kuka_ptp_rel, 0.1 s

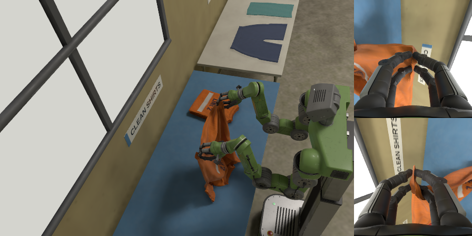R joints -6 9 81 76 118 146 -57, 587 -162 1372, 81 2 -58, -58 -1 -81, 0, tips 19 -7 147, 18 9 148, -18 8 148, -18 -7 148. L joints 2 8 83 73 127 141 -55, 599 209 1370, 81 0 -58, 58 0 81, 0, tips 17 6 147, 18 -10 147, -18 -8 147, -18 8 148. Torso joints 775. Base. Camera 280 1030 2710, 30 -58 -76, -94 -31 -13

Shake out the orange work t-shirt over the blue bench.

R: PTP_REL {A1 -0.81, A2 4.44, A3 0.61, A4 -4.76, A5 -1.29, A6 0.69, A7 -0.40}
L: PTP_REL {A1 1.01, A2 4.59, A3 0.54, A4 -4.55, A5 -0.02, A6 1.21, A7 -1.14}
